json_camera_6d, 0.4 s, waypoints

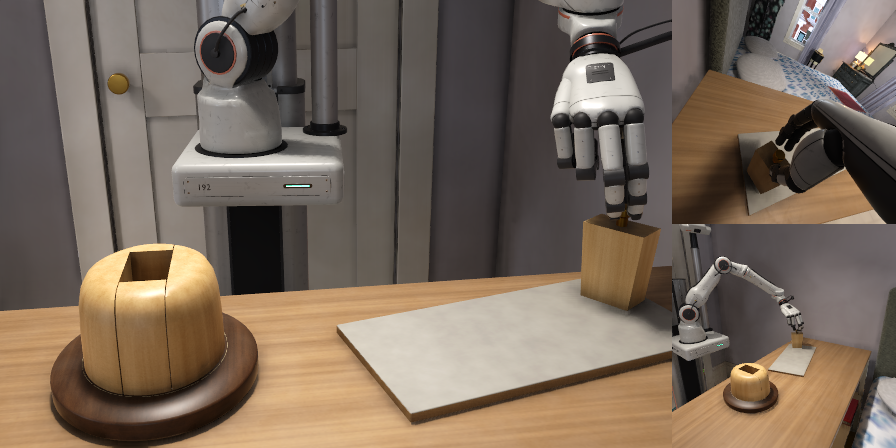R 373 -32 958, 13 97 20, -30 23 -93, 37, tips 22 37 177, 34 96 178, 9 96 178, -14 57 94, -30 56 85. Camera 449, -1 -94 -34
{"arm": {"position": [0.373, -0.032, 0.958], "rotation": [0.946, -0.061, -0.319, -0.298, 0.229, -0.927], "gripper": 0.037, "thumb": [0.022, 0.037, 0.177], "index": [0.034, 0.096, 0.178], "middle": [0.009, 0.096, 0.178], "ring": [-0.014, 0.057, 0.094], "little": [-0.030, 0.056, 0.085]}}

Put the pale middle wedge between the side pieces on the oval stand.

{"arm": {"position": [0.373, -0.029, 0.959], "rotation": [0.946, -0.061, -0.319, -0.298, 0.229, -0.927], "gripper": 0.014, "thumb": [0.022, 0.051, 0.175], "index": [0.033, 0.085, 0.177], "middle": [0.009, 0.086, 0.177], "ring": [-0.014, 0.057, 0.093], "little": [-0.029, 0.056, 0.084]}}
